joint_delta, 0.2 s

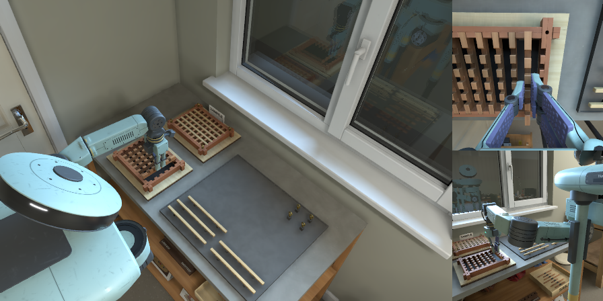R joints -106 103 84 106 75 94 -9, 517 372 80, -3 -1 -100, 14 -99 0, 9. Torso joints 618. Base. Camera 141 -542 1250, 41 52 -75, 81 -58 4

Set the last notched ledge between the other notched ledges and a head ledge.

R500497504504504496498491 B500500500
